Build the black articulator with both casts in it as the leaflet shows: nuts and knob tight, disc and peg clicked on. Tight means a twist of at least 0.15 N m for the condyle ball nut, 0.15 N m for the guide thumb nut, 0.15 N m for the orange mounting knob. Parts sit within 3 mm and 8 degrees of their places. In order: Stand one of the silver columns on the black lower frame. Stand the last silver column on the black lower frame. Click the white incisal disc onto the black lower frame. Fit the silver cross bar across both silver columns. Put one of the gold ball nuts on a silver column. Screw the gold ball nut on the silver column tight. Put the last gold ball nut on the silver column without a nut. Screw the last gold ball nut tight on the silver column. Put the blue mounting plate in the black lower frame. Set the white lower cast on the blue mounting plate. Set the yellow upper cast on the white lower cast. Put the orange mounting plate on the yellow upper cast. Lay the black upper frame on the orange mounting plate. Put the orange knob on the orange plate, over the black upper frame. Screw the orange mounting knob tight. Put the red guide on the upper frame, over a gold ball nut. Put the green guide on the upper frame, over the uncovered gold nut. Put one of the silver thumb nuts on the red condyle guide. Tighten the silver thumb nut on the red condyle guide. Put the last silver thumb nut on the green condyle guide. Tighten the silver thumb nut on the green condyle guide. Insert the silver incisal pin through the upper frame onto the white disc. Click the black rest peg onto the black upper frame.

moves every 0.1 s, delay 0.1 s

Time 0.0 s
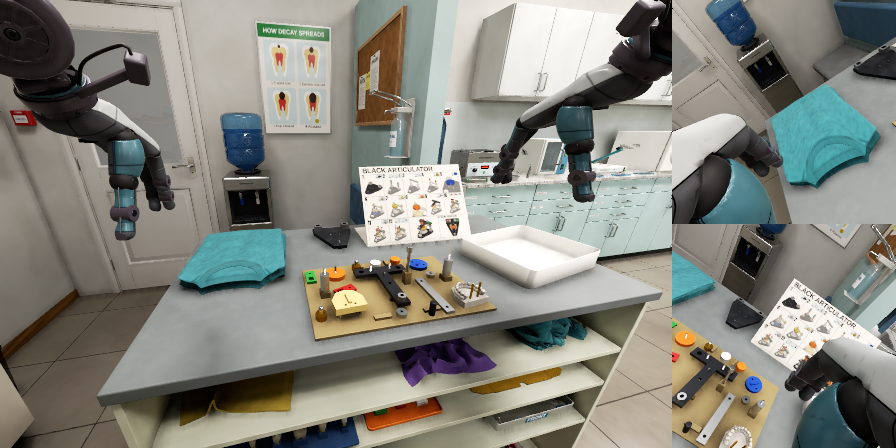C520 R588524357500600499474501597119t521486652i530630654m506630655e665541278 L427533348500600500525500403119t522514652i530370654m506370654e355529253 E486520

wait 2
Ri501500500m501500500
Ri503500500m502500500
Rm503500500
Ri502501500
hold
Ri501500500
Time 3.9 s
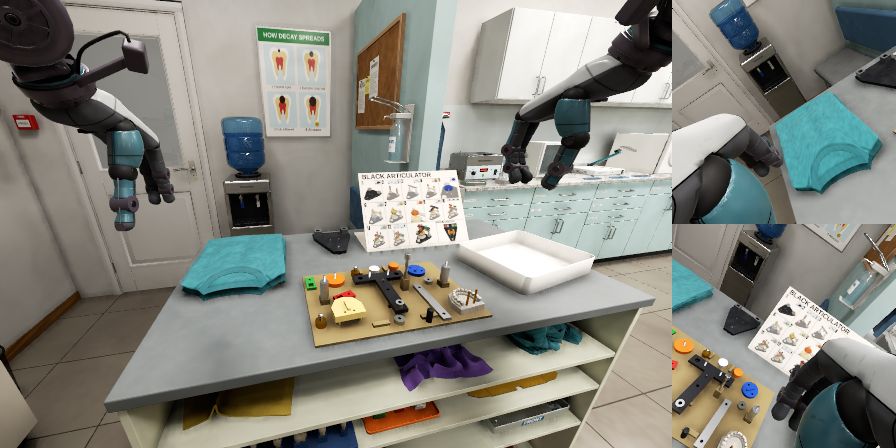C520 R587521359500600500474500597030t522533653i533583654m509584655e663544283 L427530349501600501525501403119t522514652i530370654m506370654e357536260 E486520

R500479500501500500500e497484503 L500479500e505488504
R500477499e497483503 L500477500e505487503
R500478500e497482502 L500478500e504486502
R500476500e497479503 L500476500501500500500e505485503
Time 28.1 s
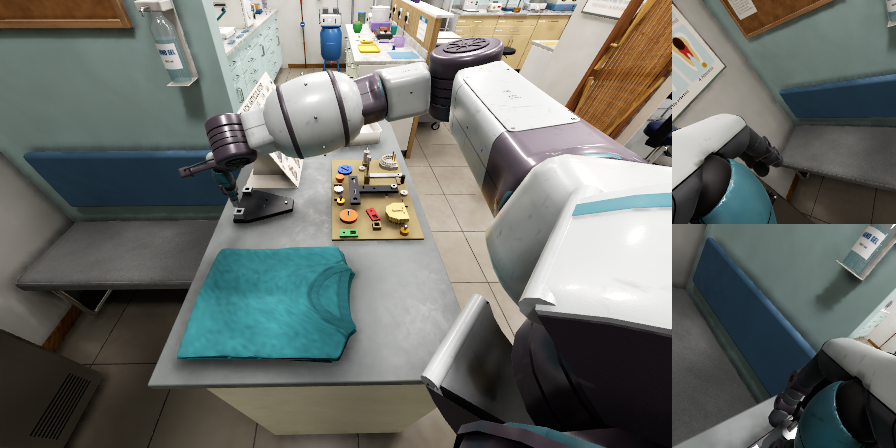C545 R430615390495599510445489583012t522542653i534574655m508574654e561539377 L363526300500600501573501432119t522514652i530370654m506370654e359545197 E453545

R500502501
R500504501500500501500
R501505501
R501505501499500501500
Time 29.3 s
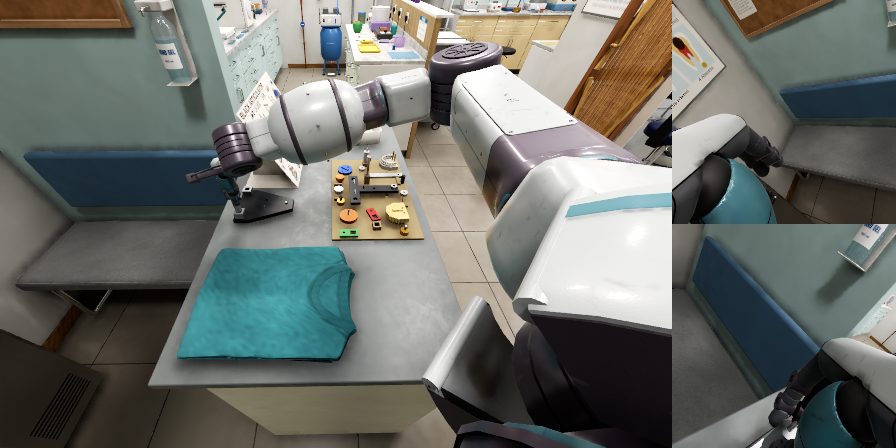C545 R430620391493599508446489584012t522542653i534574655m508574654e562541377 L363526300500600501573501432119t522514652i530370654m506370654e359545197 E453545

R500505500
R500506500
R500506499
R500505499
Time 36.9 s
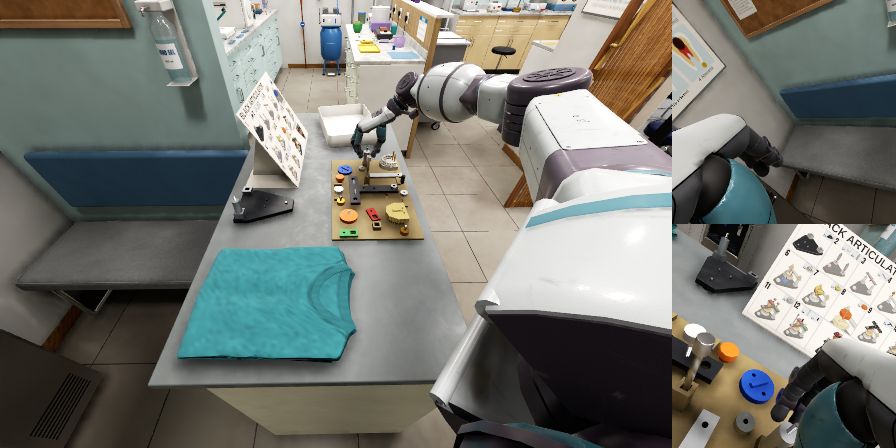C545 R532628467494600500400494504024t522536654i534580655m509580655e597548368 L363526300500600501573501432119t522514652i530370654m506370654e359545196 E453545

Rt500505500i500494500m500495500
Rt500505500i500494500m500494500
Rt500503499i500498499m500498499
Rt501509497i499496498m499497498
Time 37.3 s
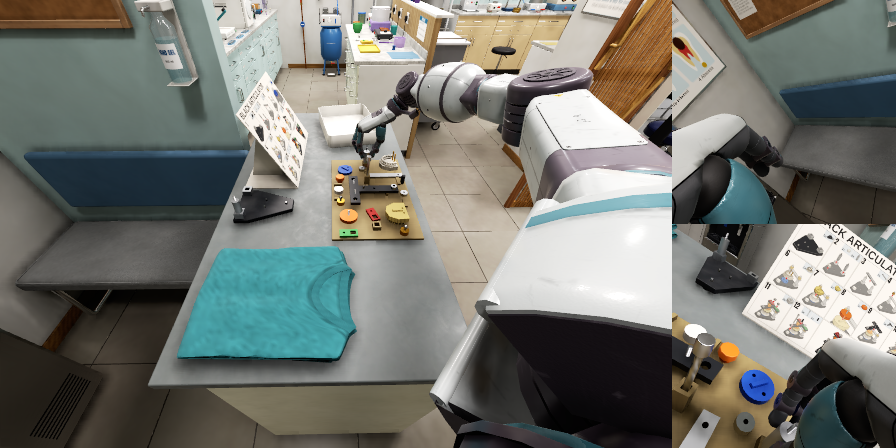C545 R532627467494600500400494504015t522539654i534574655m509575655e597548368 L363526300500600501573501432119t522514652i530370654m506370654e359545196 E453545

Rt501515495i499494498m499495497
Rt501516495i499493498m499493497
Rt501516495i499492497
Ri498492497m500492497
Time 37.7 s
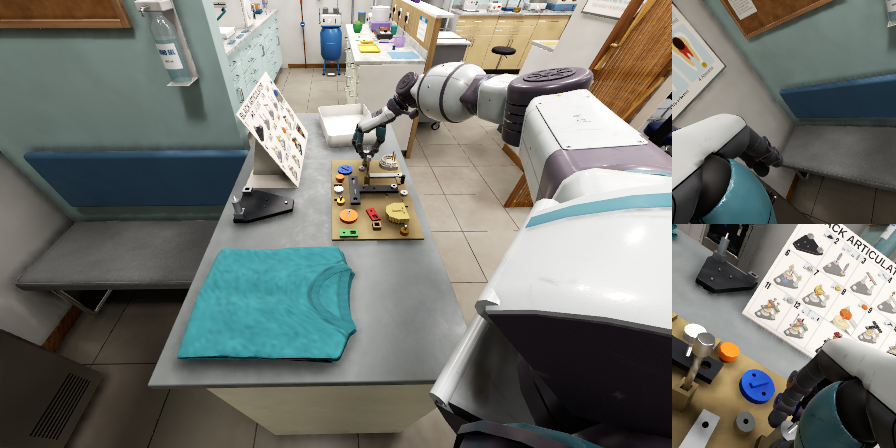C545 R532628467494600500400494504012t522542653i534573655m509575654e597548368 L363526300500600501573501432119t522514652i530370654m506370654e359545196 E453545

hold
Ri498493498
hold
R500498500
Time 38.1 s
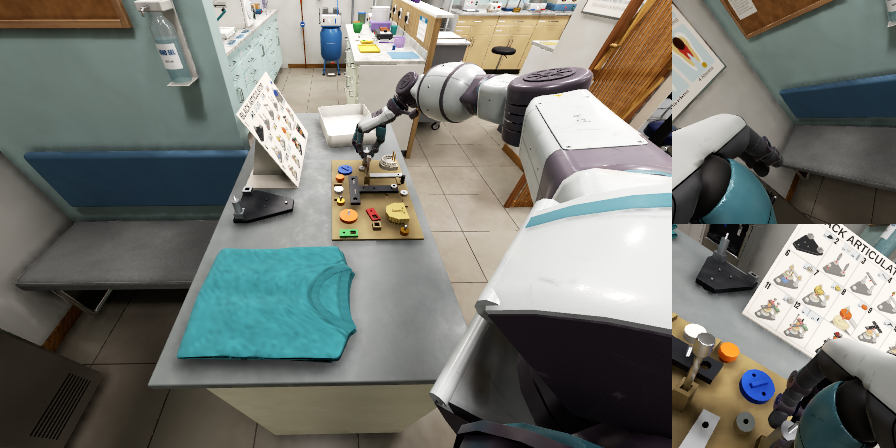C545 R532627467494600500400494504012t521542653i534573654m509575654e597548368 L363526300500600501573501432119t522514652i530370654m506370654e359545196 E453545

R500489500
R499478499
R495466495e510486496
R490459490e514484493
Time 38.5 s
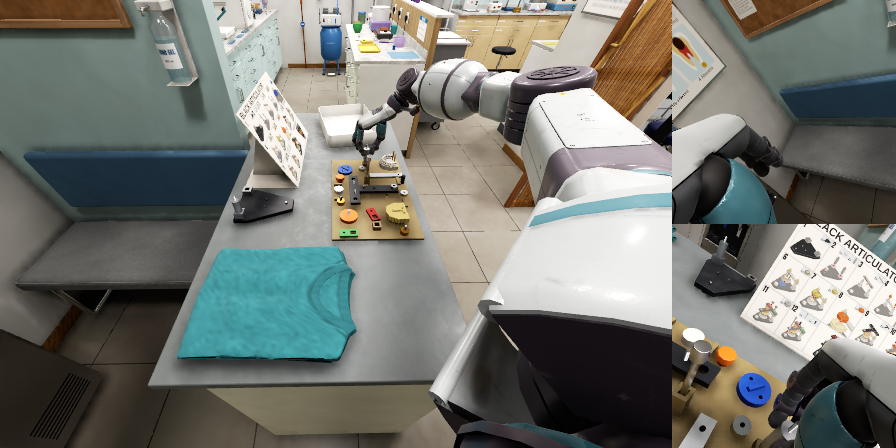C546 R532624467494600500400494504012t521542653i534573655m509575654e599547367 L363526300500600501573500432119t522514652i530370654m506370654e359545196 E453545

R480459482e516485493
R471464474
R464472468
R461477465
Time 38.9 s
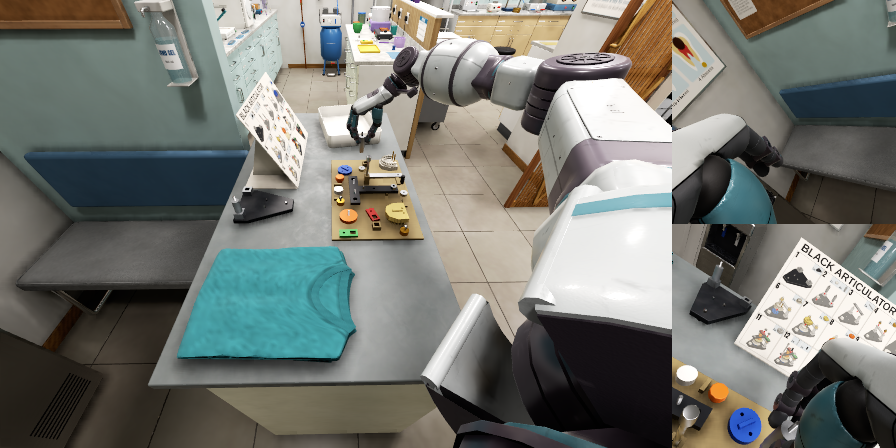C545 R525608460494600500400494504012t521542653i534573655m509575654e605542365 L363527300500600501573500432119t522514652i530370654m506370654e359545196 E453545

R460484464
R459487463500499501500
R457489464
R455489466e498494501
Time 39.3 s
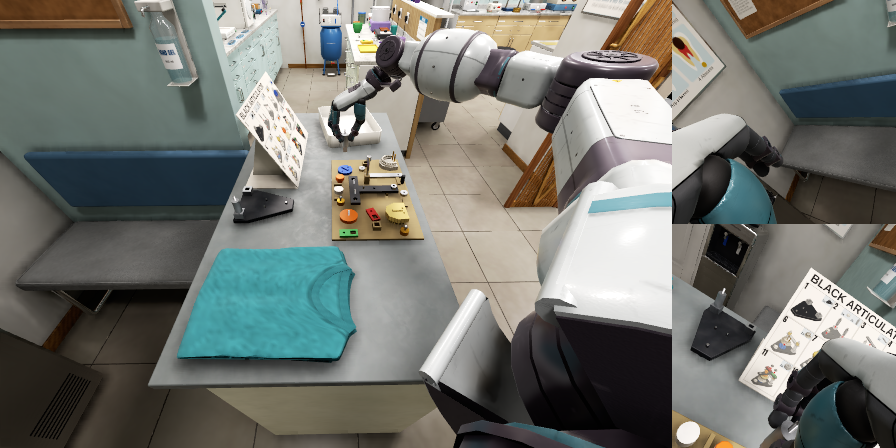C545 R509601446495600501400495504012t521542653i534573655m509575654e610541362 L363526300500600501573500432119t522514652i530370654m506370654e359545196 E453545

R453489469
R451488472
R450490475500500501500
R448489478
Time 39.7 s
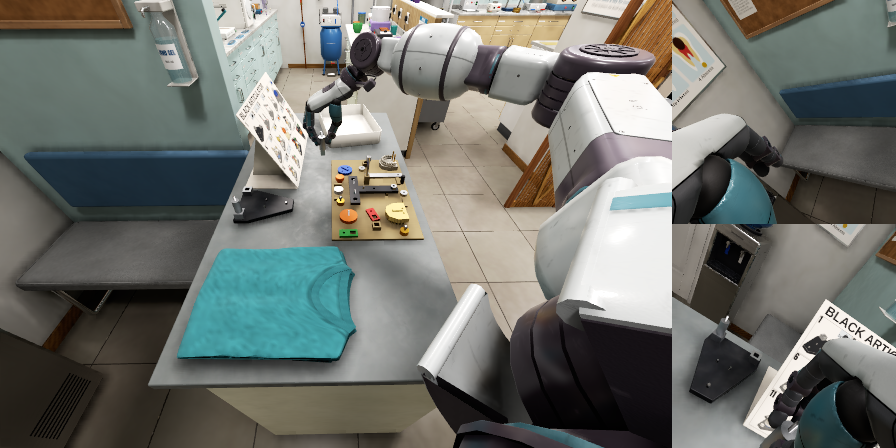C545 R490596433494600501400494504012t521542653i534573655m509575654e606539364 L363527300500600501573501432119t522514652i530370654m506370654e359545196 E453545

R448489482e473490512
R446489484e467490514
R445490487500500501500e463488514
R445493489
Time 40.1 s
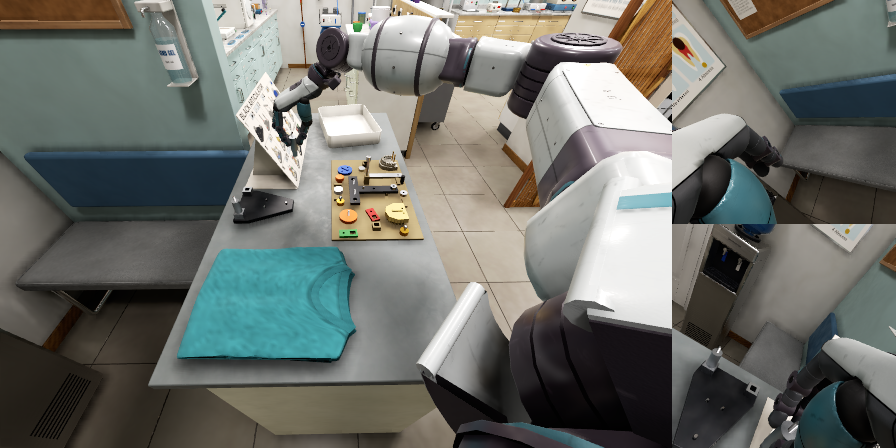C545 R469592425494600501400494504012t521542653i534573655m509575654e595535369 L363526300500600501573501432119t522514652i530370654m506370654e359545196 E453545

R444494492
R446504492
R449517493
R455527494e462504508
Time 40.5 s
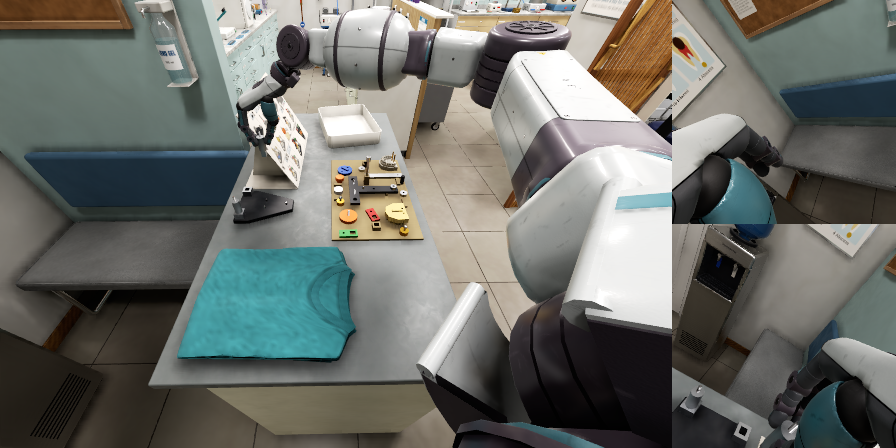C545 R447591421493600500400493504012t521542653i534573655m509575654e578533374 L363527300500600501573500432119t522514652i530370654m506370654e359546196 E453545

R466539495e469508506
R476544497e477512504
R487543499e487516502
R495539499e494516501
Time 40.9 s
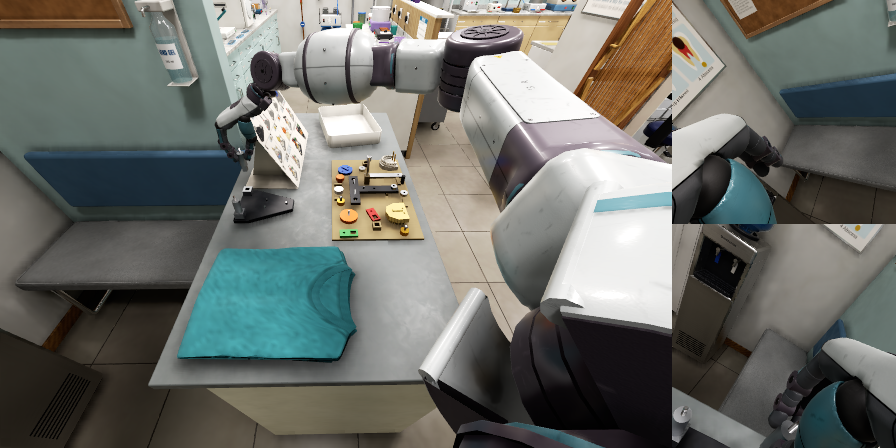C545 R432604419494600500400494504012t521542653i534573655m509575654e565536377 L363527300500600501573501432119t522514652i530370654m506370654e359545196 E453545

R500530500e497512501
R501522501e499508500
R500511501e499504500
R500504500
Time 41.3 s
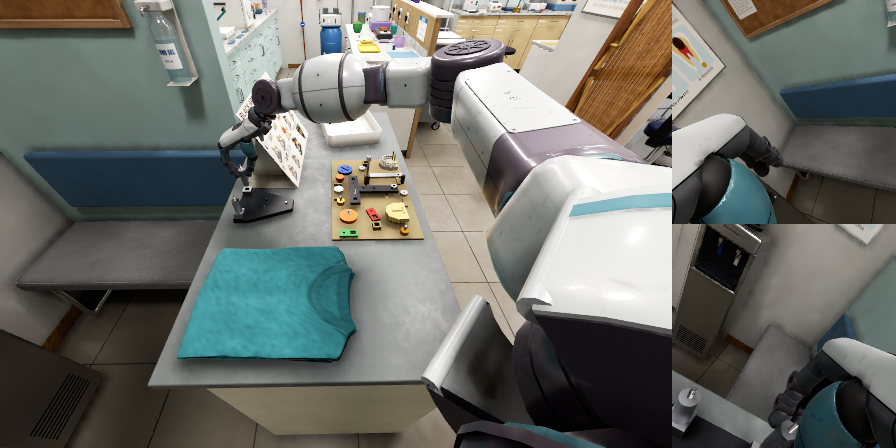C546 R430617418493600501400493504012t521542653i534573655m509575654e562541377 L363527300500600501573500432119t522514652i530370654m506370654e359545196 E453545

Rt502515496
hold
hold
hold
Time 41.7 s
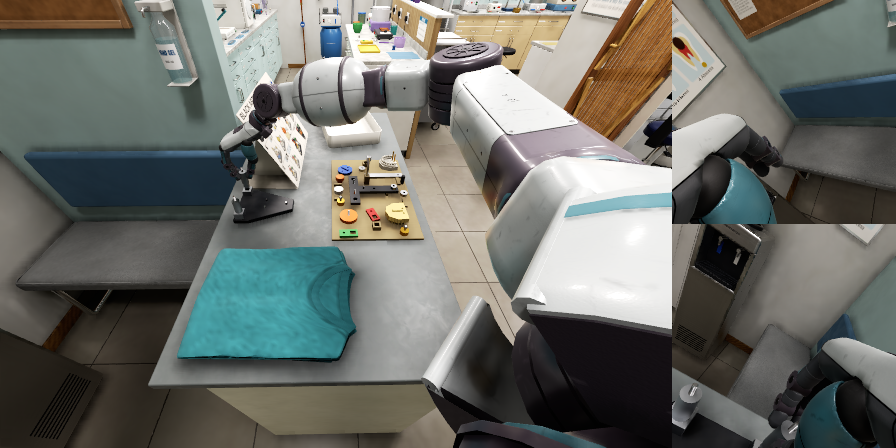C545 R430618418493600501400493504012t521542653i534573655m509575654e562541377 L363527300500600501573501432119t522514652i530370654m506370654e359545196 E453545

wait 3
R500501501
R499503501
R498505501
R499504501
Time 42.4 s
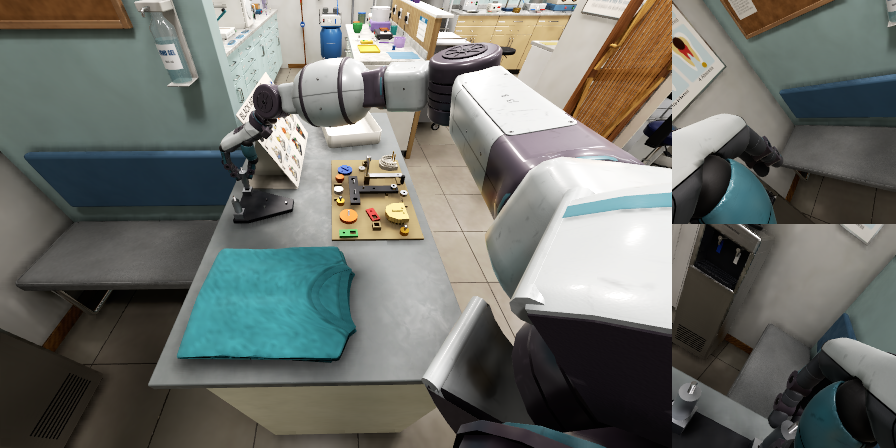C545 R430619419493600501400493504012t521542653i534573655m509575654e562542377 L363527300500600501573501432119t522514652i530370654m506370654e359545196 E453545

R499503501
R500502500
R500503499
R500504500
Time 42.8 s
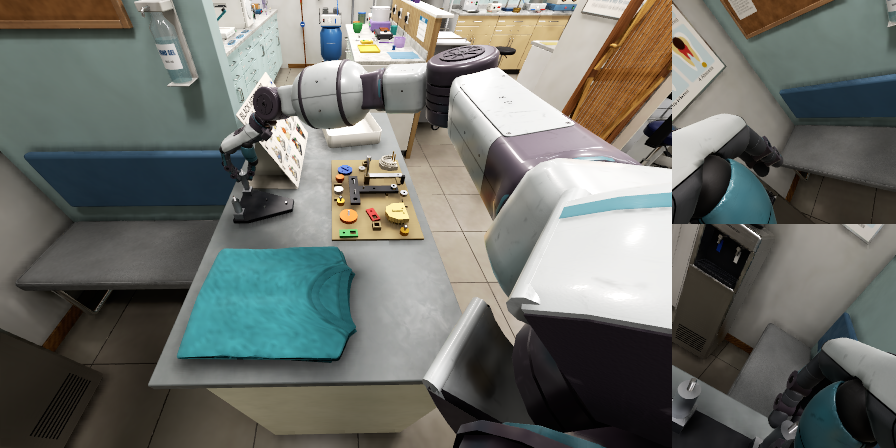C545 R430620419493600501400493504012t521542653i534573655m509575654e561542377 L363527300500600501573501432119t522514652i530370654m506370654e359545196 E453545

R500505500
R500506500
R500506500
R500506500
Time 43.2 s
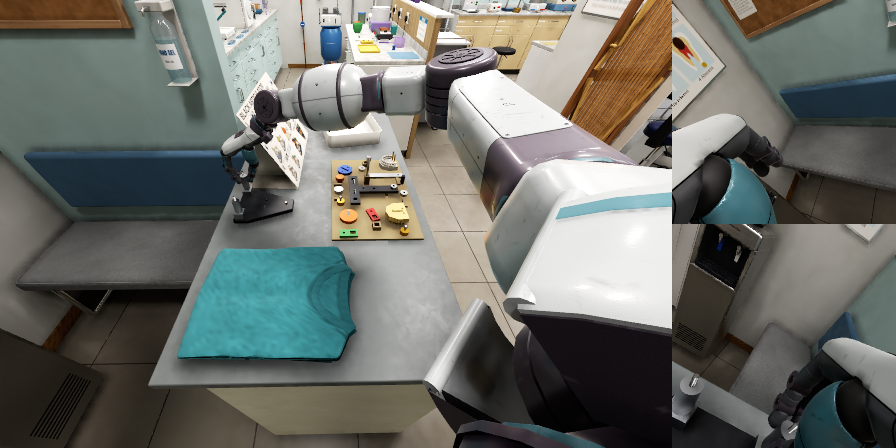C545 R430623419493600501400493504012t521542653i534573655m509575654e561543377 L363527300500600501573501432119t522514652i530370654m506370654e359545196 E453545

R500506500
R500506500
R500505500
R500503500
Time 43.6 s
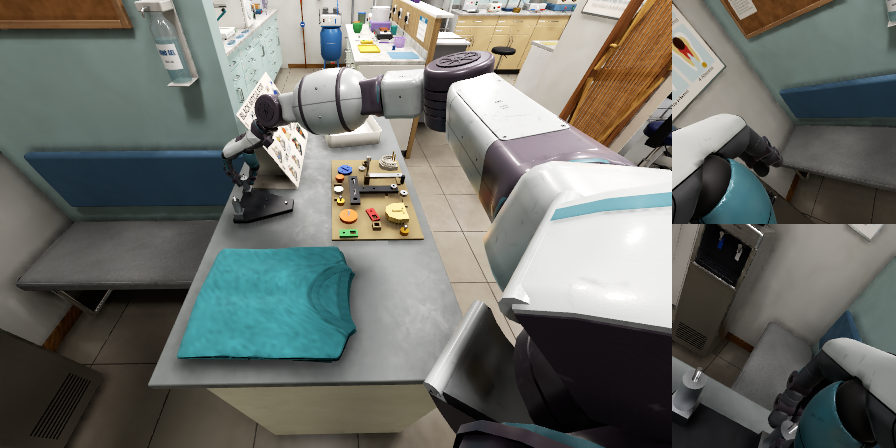C545 R429625419493600501400493504012t521542653i534573655m509575654e560545377 L363527300500600501573501432119t522514652i530370654m506370654e359545196 E453545

hold
hold
Rt502510497i499494498m500494498
Rt500503499i500498499m500498499
Rt500499500i500501500m500501500
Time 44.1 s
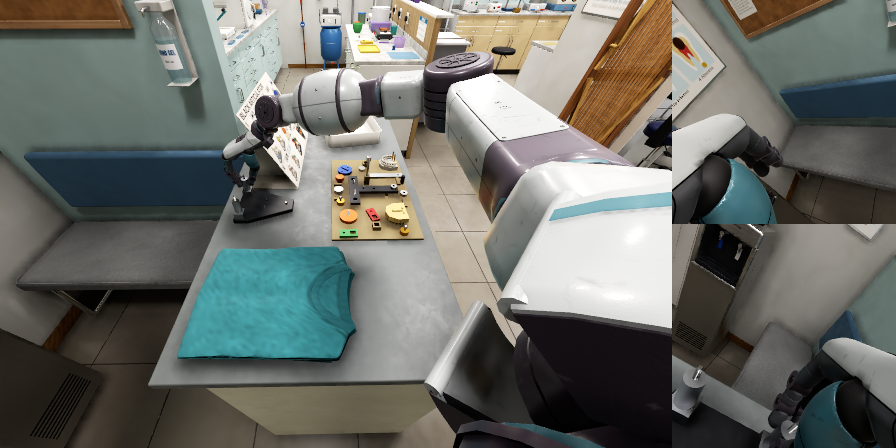C545 R429625419493600501400493504012t522542653i534573655m509575655e560545377 L363527300500600501573501432119t522514652i530370654m506370654e359545196 E453545

hold
Ri500501500m500501500
Rt500499500i500501500m500501500
Rt500497500i500504500m500503500
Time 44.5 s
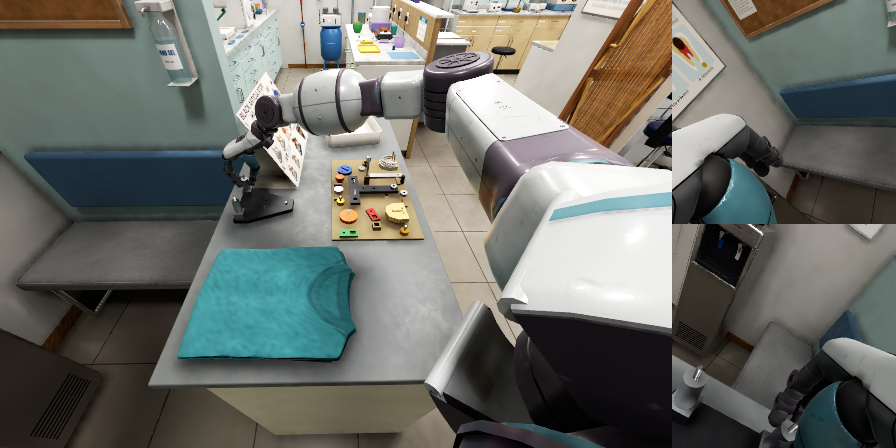C545 R429625419493600501400493504015t521540653i534575655m509577655e560545377 L363527300500600501573501432119t522514652i530370654m506370654e359545196 E453545

Rt500492500i500509500m500507500
Ri499509500m500508500
Ri499505500m500504500
Rt500499500i500501500
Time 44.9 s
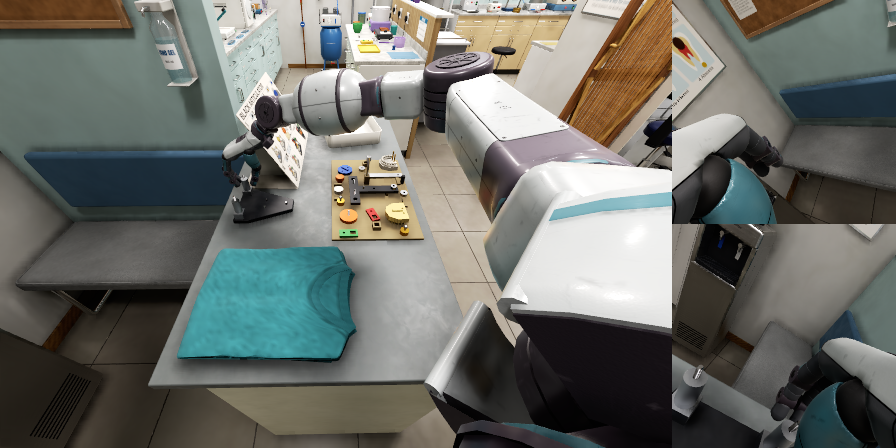C545 R430626419493600501400493504031t521533653i534583655m509584655e560545377 L363527300500600501573501432119t522514652i530370654m506370654e359545196 E453545

Rm500499500
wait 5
R500499500
R500496500
R500484500e502491500
R502471500t500498500i500501500m500501500e504485500
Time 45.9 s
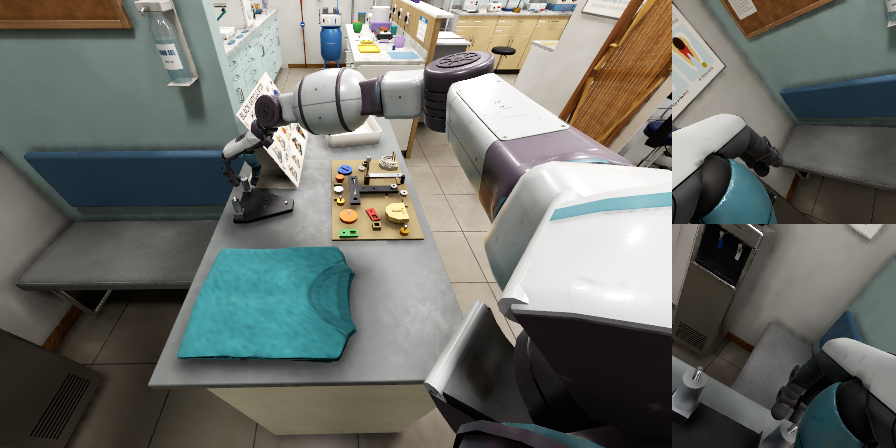C545 R430625419493600501400493504031t521533653i534584655m509584655e560545377 L363527300500600501573501432119t522514652i530370654m506370654e359545196 E453545

R507459501500499500500t500496500i500504500m500504500e510483499
R516460501499497500500e517488498
R532474503499491499500i500502500e524497497
R546492505500485499500e529505496
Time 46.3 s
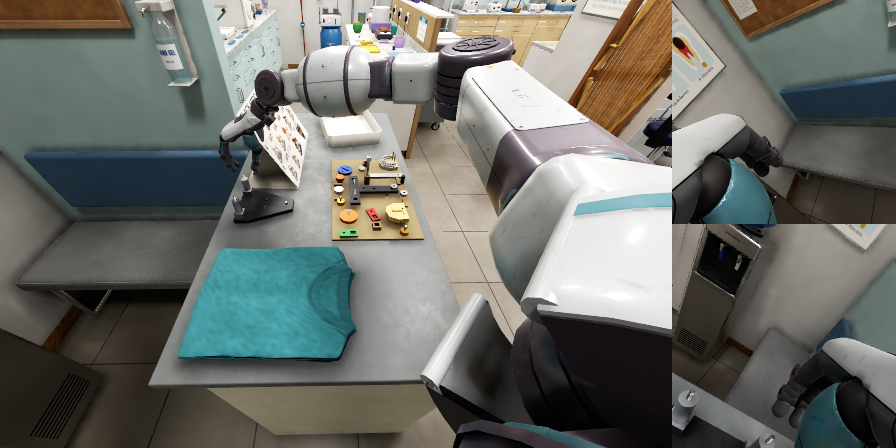C545 R434609419493600500400493501038t521529653i534587655m509587655e565539377 L363527300500600501573500432119t522514652i530370654m506370654e359545197 E453545

R553507506500482499500e530511495
R554514506499482499500e528513494
R553517505499482499500e523512495
R552517505499482499500e522510494
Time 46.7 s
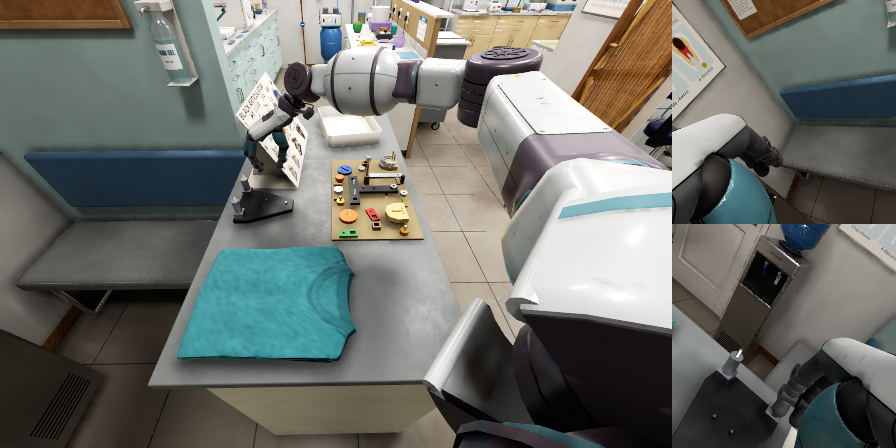C546 R454612421494600499403494477038t521529653i534587655m509588655e576542375 L363527300500600501573501432119t522514652i530370654m506370654e359545196 E453545

R552518504499482499500e518509495
R552518505499482499500e516508495
R552518505499482499500e513506496
R553519505499482499500
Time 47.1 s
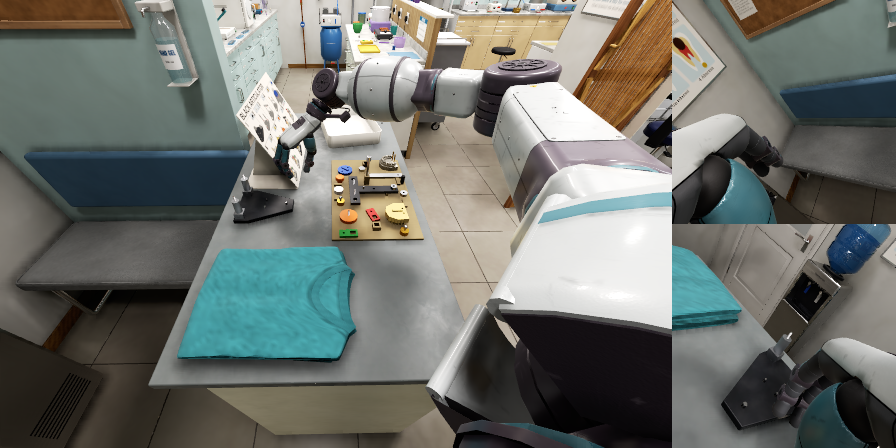C545 R475618423494600498411494454038t521529653i534587655m509588655e585546372 L363527300500600501573501432119t522514652i530370654m506370654e359545196 E453545

R551517505500482499500
R548517505500483498500
R542515503500485498500
R535513503500488498500
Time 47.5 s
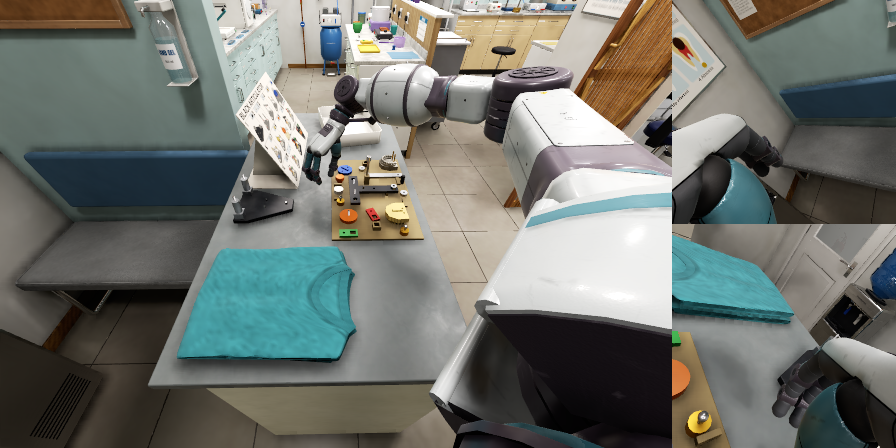C545 R495625425495600497425494434038t521529653i534587655m509588655e590548371 L363527300500600501573501432119t522514652i530370654m506370654e359545196 E453545

R526512502500491499500
R517510502499494499500
R508507501
R502503501500499499500
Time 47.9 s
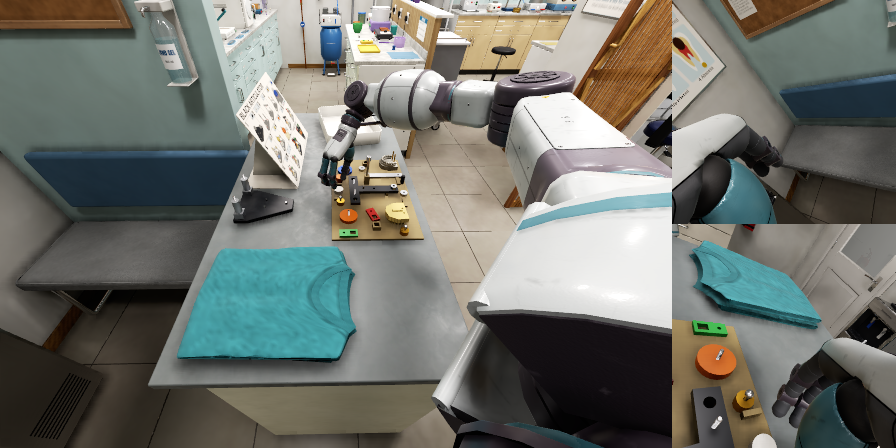C545 R505629426496600496433494426038t521529653i534587655m509588655e592550370 L363527300500600501573501432119t522514652i530370654m506370654e359545196 E453545

hold
R500500499
hold
R501506499
